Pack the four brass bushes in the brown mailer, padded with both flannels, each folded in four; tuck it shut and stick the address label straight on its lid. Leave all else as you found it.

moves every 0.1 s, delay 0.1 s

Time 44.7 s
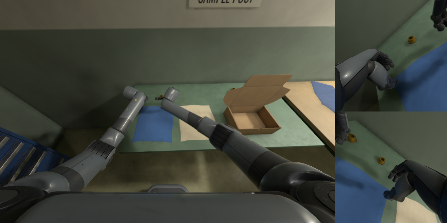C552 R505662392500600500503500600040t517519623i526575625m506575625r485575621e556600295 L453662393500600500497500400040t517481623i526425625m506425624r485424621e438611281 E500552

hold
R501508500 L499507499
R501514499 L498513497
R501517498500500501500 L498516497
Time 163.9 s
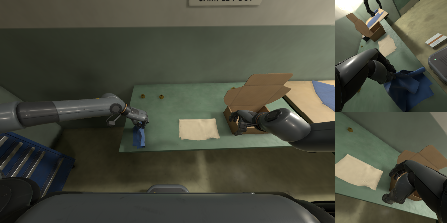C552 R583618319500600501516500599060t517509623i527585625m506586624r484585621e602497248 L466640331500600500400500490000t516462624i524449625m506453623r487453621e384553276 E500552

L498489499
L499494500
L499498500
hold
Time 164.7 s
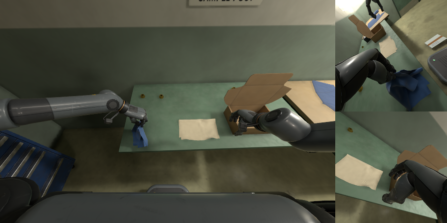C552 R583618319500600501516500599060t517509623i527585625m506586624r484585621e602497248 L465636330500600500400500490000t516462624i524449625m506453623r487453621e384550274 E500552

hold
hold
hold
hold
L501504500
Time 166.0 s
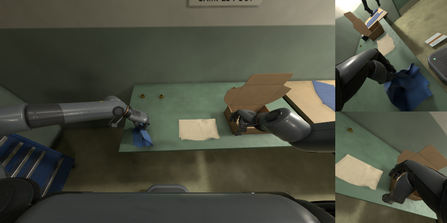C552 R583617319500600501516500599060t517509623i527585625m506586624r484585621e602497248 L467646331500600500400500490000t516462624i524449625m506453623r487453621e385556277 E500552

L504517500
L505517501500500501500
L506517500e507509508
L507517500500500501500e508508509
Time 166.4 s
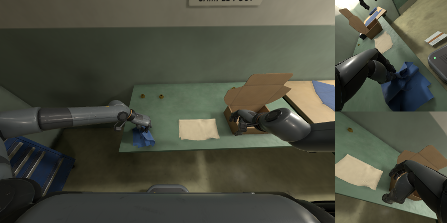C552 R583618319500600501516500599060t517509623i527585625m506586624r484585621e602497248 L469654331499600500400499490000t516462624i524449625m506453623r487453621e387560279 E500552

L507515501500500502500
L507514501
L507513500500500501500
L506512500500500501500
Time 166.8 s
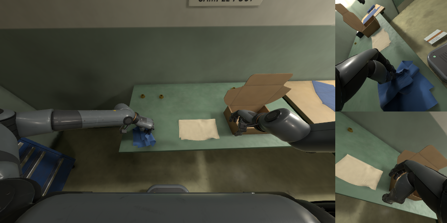C552 R583618319500600500516500599060t517509623i527585625m506586624r484585621e602497248 L472661331497600500401497490000t516462624i524449625m506453623r487453621e391564283 E500552

L506510500500500501500
L506509500500500501500
L505508501
L503505500501500501500
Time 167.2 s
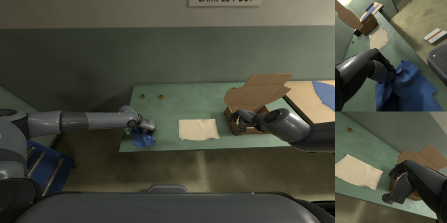C552 R583618319500600501516500599060t517509623i527585625m506586624r484585621e602497248 L475666331495600499401495490000t516462624i524449625m506453623r487453621e393568285 E500552

hold
L500500500500500500500
hold
hold
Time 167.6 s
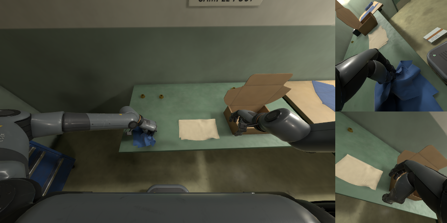C552 R583618319500600501516500599060t517509623i527585625m506586624r484585621e602497248 L475666331495600500401495490000t516462624i524448625m506453623r487453621e394569286 E500552

Lt506465482i498523489r500499500
Lt504475489i499513495m500500499r499494500
Lt502497497i500496499m500488501r498483502
Lt501513500i501484501m500480502r498482500
Lt501517500i502482500m500482501
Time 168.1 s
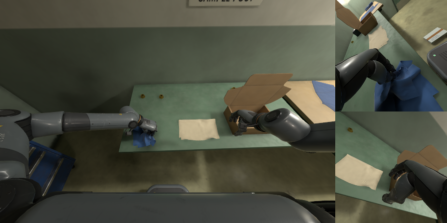C552 R583618319500600501516500599060t517509623i527585625m506586624r484585621e602497248 L475666331495600500401495490000t516461623i524446625m506446623r487443622e394569286 E500552

Lt501517501i502482499m500487500r499493499
Lt500507500i501493499m500494500r499494500
Li500499499
hold
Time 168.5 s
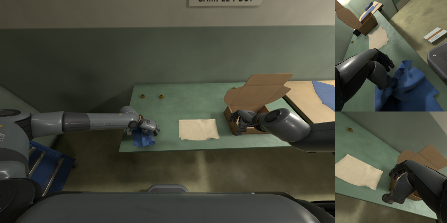C552 R583618319500600500516500599060t517509623i527585625m506586624r484585621e602497248 L475666331495600500401495490031t517477623i526429625m506430624r485431621e394569286 E500552

hold
hold
L500491500500500499500
L499483500500500498500
L497479500500500497500
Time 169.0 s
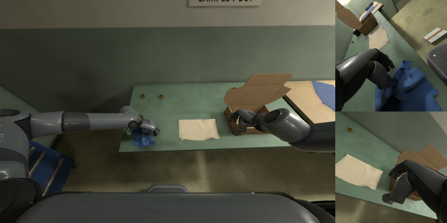C552 R583618319500600500516500599060t517509623i527585625m506586624r484585621e602497248 L475665331495600500401495490031t517477623i526430624m506430625r485429621e393568285 E500552

L495478500500499497500
L491480501500495498500
L485484502500491499500
L481487503500487499500
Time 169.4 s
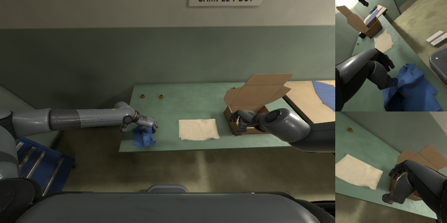C552 R583618319500600500516500599060t517509623i527585625m506586624r484585621e602497248 L473656332499600500401499487031t517477623i526430624m506430625r485429621e389563282 E500552

L478488504500484499500
L475488504500483500500
L474488504500483500500
L475489504500484500500
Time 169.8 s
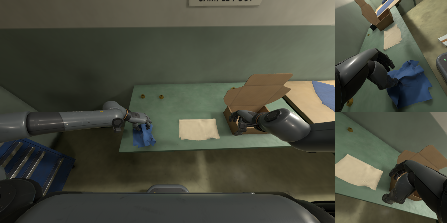C552 R583618319500600500516500599060t517509623i527585625m506586624r484585621e602497248 L463650333500600500406500465031t517477623i526430624m506430625r485429621e384558274 E500552

L476489504500485500500
L478490504500486500500
L481492503500488500500
L483493503500489500500
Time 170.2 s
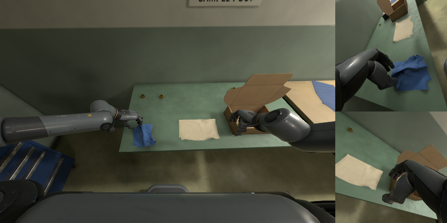C552 R583618319500600500516500599060t517509623i527585625m506586624r484585621e602497248 L453645335500600500417500444031t517477623i526430624m506430625r485429621e379553265 E500552

L485494503500490500500
L491496502
hold
L500500500500500500500
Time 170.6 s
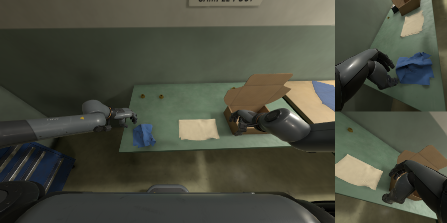C552 R583618319500600501516500599060t517509623i527585625m506586624r484585621e602497248 L447643336500600500425500434031t517477623i526430624m506430625r485429621e378551261 E500552

hold
L500500499500499500500t500502500i500498500m500498500r500498500
L500502498500495500500
L501504496500492500500
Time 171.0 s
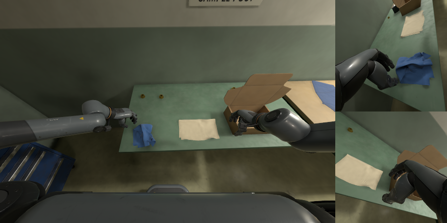C552 R583618319500600500516500599060t517509623i527585625m506586624r484585621e602497248 L446643336500600500426500433032t517478623i526429624m506429625r485429621e378551260 E500552

L501506494500490500500
L501506493500488500500
L502507493500487500500
L502507493500486500500e499511494
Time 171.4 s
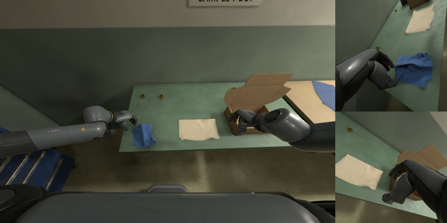C552 R583618319500600500516500599060t517509623i527585625m506586624r484585621e602497248 L447645333500600500438500421034t517479623i526428624m506428625r485428621e377555257 E500552

L502508492500485500500
L502509491500484500500
L503509491500483500500
L503508491500482500500
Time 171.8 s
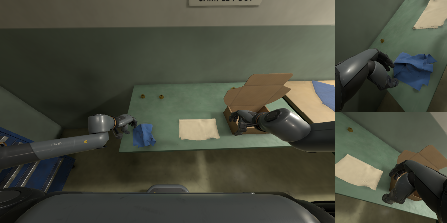C552 R583618319500600500516500599060t517509623i527585625m506586624r484585621e602497248 L448649330500600500458500409034t517479623i526428624m506428625r485428621e377561254 E500552

L502509491500481500500
L502509492501482500500
L502509493500483500500
L501509493500483501500
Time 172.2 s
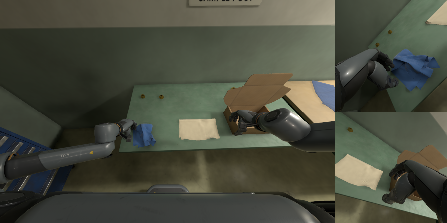C552 R583618319500600501516500599060t517509623i527585625m506586624r484585621e602497248 L449653326500600500485500401034t517479623i526428624m506428625r485428621e377569251 E500552

L502511493500486501500
L502514493500489500500
L501517494500492500500
L501519495500495500500
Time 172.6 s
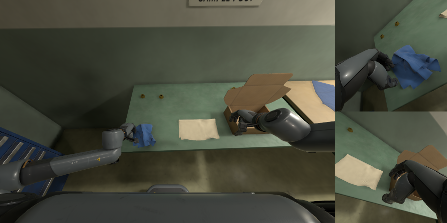C552 R583618319500600500516500599060t517509623i527585625m506586624r484585621e602497248 L449658323500600500505500400034t517479623i526428624m506428625r485428621e380578250 E500552

L501519496500496500500
L500517497500496500500e505511500
L500510498
hold
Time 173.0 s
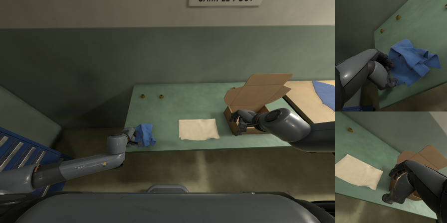C552 R583618319500600501516500599060t517509623i527585625m506586624r484585621e602497248 L449665321500600500512500401034t517479623i526428624m506428625r485428621e382585249 E500552

L500500500
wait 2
L500502500
L500505500
L500506500
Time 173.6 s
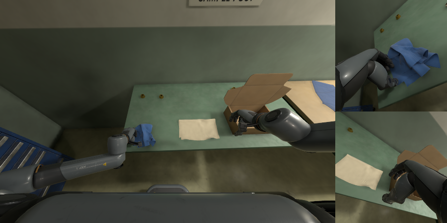C552 R583618319500600501516500599060t517509623i527585625m506586624r484585621e602497248 L449666321500600500512500401034t517479623i526428624m506428625r485428621e382585249 E500552

L500505500
L500505500
L500506500
L500506500
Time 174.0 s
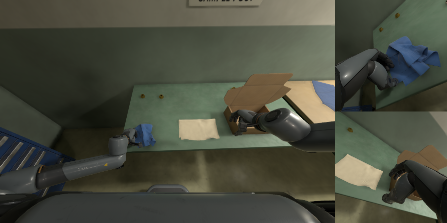C552 R583618319500600501516500599060t517509623i527585625m506586624r484585621e602497248 L449669322500600500512500401034t517479623i526428624m506428625r485428621e383586249 E500552

L500505500
L500500500
hold
hold
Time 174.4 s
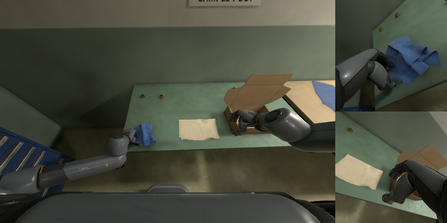C552 R583618319500600501516499599060t517509623i527585625m506586624r484585621e602497248 L449669322500600500511500401034t517479623i526428624m506428624r485428621e383587249 E500552

hold
hold
hold
hold
hold
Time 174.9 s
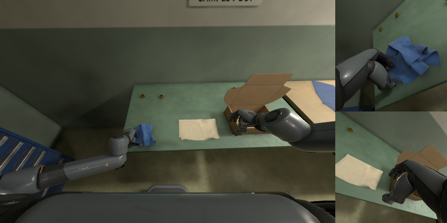C552 R583618319500600501516500599060t517509623i527585625m506586624r484585621e602497248 L450669322500600500511500401034t517479623i526428624m506428624r485428621e383587249 E500552

L500501500i500500501
L500502499
hold
Li500499500
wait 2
Lt500497500i500505500m500504500r500505499
Lt500496500m500505500r501506499
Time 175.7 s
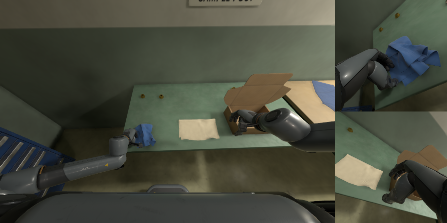C552 R583618319500600501516500599060t517509623i527585625m506586624r484585621e602497248 L450669322500600501512501401034t517479623i526428625m506428624r485428621e384587249 E500552

Lt500496500i499506500
Lt500496500i499506500m500505500r500505500
Li499506500m500505500r500504500
Lt500497500i499506500m500505500r500504500
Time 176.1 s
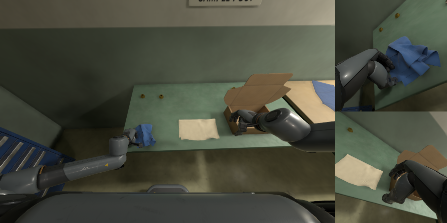C552 R583618319500600501516500599060t517509623i527585625m506586624r484585621e602497248 L450669322500600501511501401025t517475623i525434625m506433624r486434621e383587249 E500552

L499502499t500496500i499506499m500505500r500504500
Lt500496500i499507499m500505500r500504500
Lt500496500i499506500m500505500r500504500
Lt500496500m500505500r500504500
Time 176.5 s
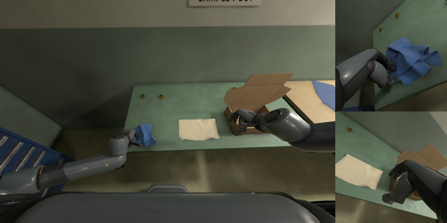C552 R583618319500600501516500599060t517509623i527585625m506586624r484585621e602497248 L449669322500600500511500401015t517471623i525441624m506439625r486439621e383587249 E500552

Lt500496500i500505500m500505500r500504500
Lt500495500i499506500m500505500r500504500
Lt500495500i499506499m500505500r500505500
Lt500495500i499506499m500505500r500505500
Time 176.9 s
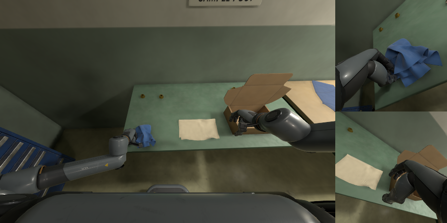C552 R583618319500600501516500599060t517509623i527585625m506586624r484585621e602497248 L449669322500600500511500401004t517467623i524447625m506446625r487444621e383587249 E500552

Lt500495500m500505500r500505500
Lt500494500m500505500r500505500
Lt500496499i500502499m500501499r500504500
Lt502481494i499511496m500505497
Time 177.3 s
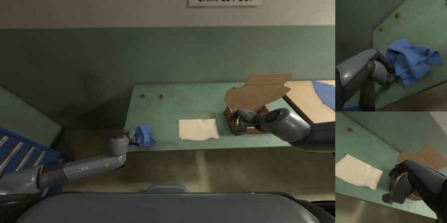C552 R583618319500600501516499599060t517509623i527585625m506586624r484585621e602497248 L449669322500600500511500401000t517465625i524450625m506450625r487450621e383587249 E500552

L500502500t504469486i499518492m500509495
Lt505463482i498523489m500511495r500501500
Lm500510495
hold
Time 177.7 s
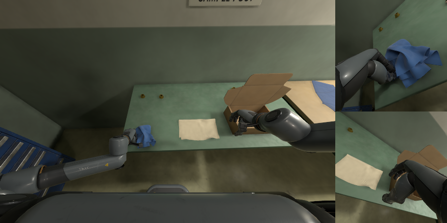C552 R583618319500600501516500599060t517509623i527585625m506586624r484585621e602497248 L450669322500600500512500401000t515462624i524450625m506454623r487452621e384587249 E500552

Lt507464482m500508495
hold
Lm500509495
L500500500
L500496500500500502500
L501491500500500503500
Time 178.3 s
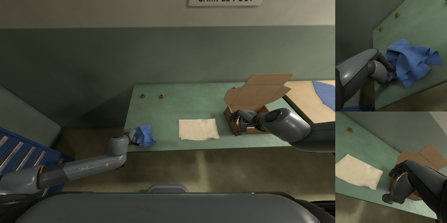C552 R583618319500600501516500599060t517509623i527585625m506586624r484585621e602497248 L450669322499600500512500401000t515461624i524450625m506455624r487453621e384587249 E500552

L504488500500500503500t507465482
L506486500499500504500
L509485501499500505500
L510485501499500506500
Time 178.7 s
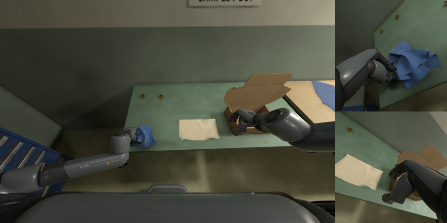C552 R583618319500600501516500599060t517509623i527585625m506586624r484585621e602497248 L451664322494600499512500401000t515461624i524450625m506455624r487453621e384587250 E500552

L510485501499500506500
L511486501499500506500
L510487501500500506500
L509489500500500505500
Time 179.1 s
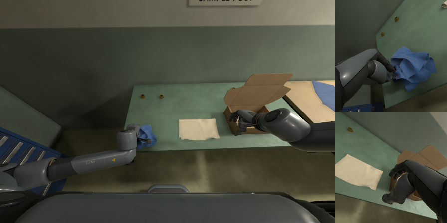C552 R583618319500600501516500599060t517509623i527585625m506586624r484585621e602497248 L456657322485599498512500401000t515461624i524450625m506455624r487453621e387590255 E500552

L508490501500500504500
L506492500499500503500
L504496500499500502500
hold
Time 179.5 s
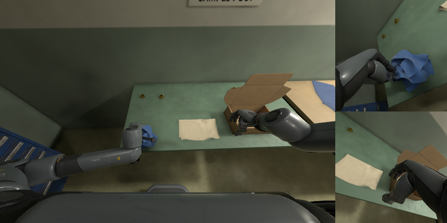C552 R583618319500600500516500599060t517509623i527585625m506586624r484585621e602497248 L458653322480598497512500401000t515461624i524450625m506455624r487453621e390593259 E500552

hold
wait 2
L505497501500500501500e503501506
L511495501500501502500e508504511
L515494501500501503500
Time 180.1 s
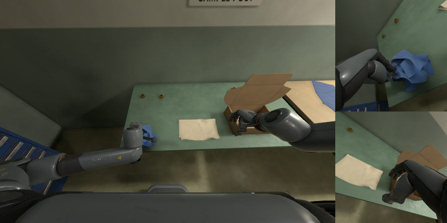C552 R583618319500600501516500599060t517509623i527585625m506586624r484585621e602497248 L459653322479598497512500401000t515461624i524450625m506455624r487453621e391593260 E500552

L515494501500501503500
L516493501500501503500
L517493501500501503500
L518493501500501504500
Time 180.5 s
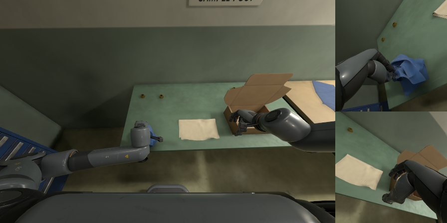C552 R583618319500600500516500599060t517509623i527585625m506586624r484585621e602497248 L466650323474597497510500401000t515461624i524450625m506455624r487453621e396597265 E500552

L520493501500501504500
L522494502500501504500
L523496502500501504500e524507518
L525499502500502505500e525506519
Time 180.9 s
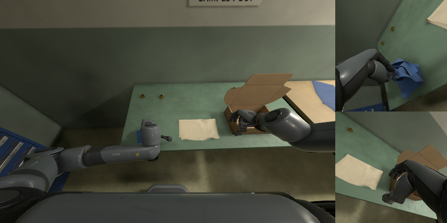C552 R583618319500600501516500599060t517509623i527585625m506586624r484585621e602497248 L474647324469595498509500400000t515461624i524450625m506455624r487453621e405601272 E500552

L525502502500502505500e527507516
L525505502499502504500e528507513
L525508502500501504500e528506512
L525510502500501504500
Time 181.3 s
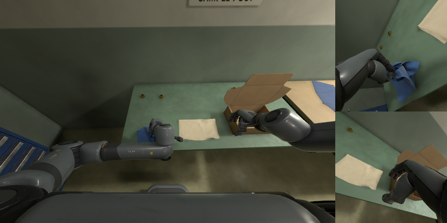C552 R583618319500600500516500599060t517509623i527585625m506586624r484585621e602497248 L485648325462593498506500400000t515461623i524450625m506455624r487453621e416604279 E500552

L524511502500502504500
L522511502500502504500
L521511502500502503500
L520511502500501503500
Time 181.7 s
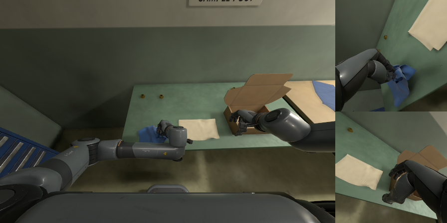C552 R583618319500600500516500599060t517509623i527585625m506586624r484585621e602497248 L495653326456590499504501400000t515460623i524450625m506454624r487453621e428607283 E500552

L518511502500501502500
L516511501500500502500
L514511501
L513511501500500501500
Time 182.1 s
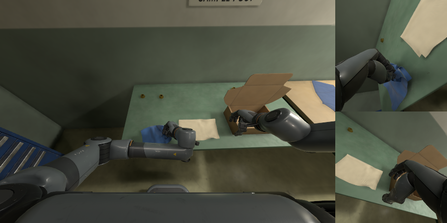C552 R583618319500600501516500599060t517509623i527585625m506586624r484585621e602497248 L503658326452588499503500400000t515460623i524450625m506454624r487453621e438608284 E500552

L511511501
L511511501e512499502
L510510501500500501500
hold
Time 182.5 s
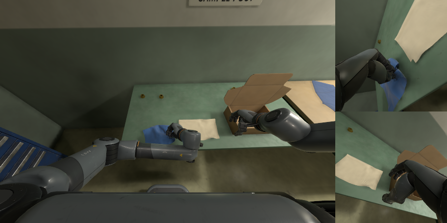C552 R583618319500600501516500599060t517509623i527585625m506586624r484585621e602497248 L509662327451587499503500400000t515460623i524450625m506454624r487453621e445608285 E500552

L502501500
hold
hold
L497494501500501499500
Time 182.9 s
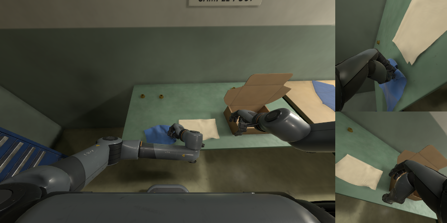C552 R583618319500600500516500599060t517509623i527585625m506586624r484585621e602497248 L510664327450587499503500400000t515460623i524450625m506454624r487453621e447608285 E500552

L496488502500503497500
L494483504500503496500
L493481505500503496500
L493480505500504496500
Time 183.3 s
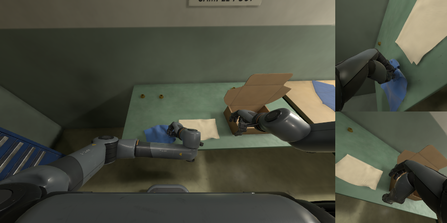C552 R583618319500600500516500599060t517509623i527585625m506586624r484585621e602497248 L509659328453588500500500400000t515460623i524450625m506454624r487453621e442608286 E500552

L493480505500504496500
L494482504500503497500
L495486503500502498500
L497492501
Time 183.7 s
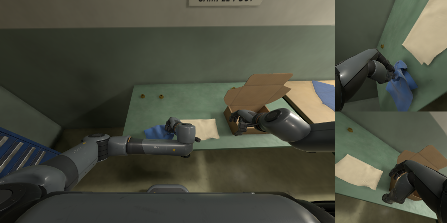C552 R583618319500600501516500599060t517509623i527585625m506586624r484585621e602497248 L506651330459591503495501400000t515460623i524450625m506454624r487453621e435606287 E500552

hold
hold
hold
hold
Lt506470485i498519491m500505496r500498500
